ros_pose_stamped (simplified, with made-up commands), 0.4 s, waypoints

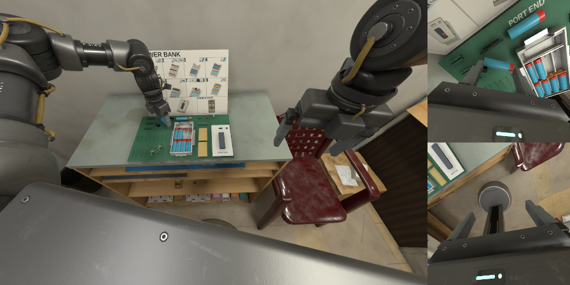R 338 -146 1171, 0 0 -100, 0 -100 0, 110. L 545 351 935, 0 0 -100, -50 -87 0, 64. Base. Camera 121 16 1430, 57 12 -81, 21 -98 0
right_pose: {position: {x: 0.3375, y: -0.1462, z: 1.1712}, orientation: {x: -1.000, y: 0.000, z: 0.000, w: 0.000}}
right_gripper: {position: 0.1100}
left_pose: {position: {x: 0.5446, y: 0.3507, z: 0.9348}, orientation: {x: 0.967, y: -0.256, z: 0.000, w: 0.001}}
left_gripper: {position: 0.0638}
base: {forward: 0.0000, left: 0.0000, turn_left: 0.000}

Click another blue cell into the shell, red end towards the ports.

right_pose: {position: {x: 0.3377, y: -0.1458, z: 1.1714}, orientation: {x: -1.000, y: 0.000, z: 0.000, w: 0.000}}
left_pose: {position: {x: 0.5390, y: 0.3290, z: 0.9598}, orientation: {x: 1.000, y: -0.027, z: 0.002, w: 0.001}}
left_gripper: {position: 0.0548}
base: {forward: -0.0001, left: 0.0000, turn_left: -0.001}
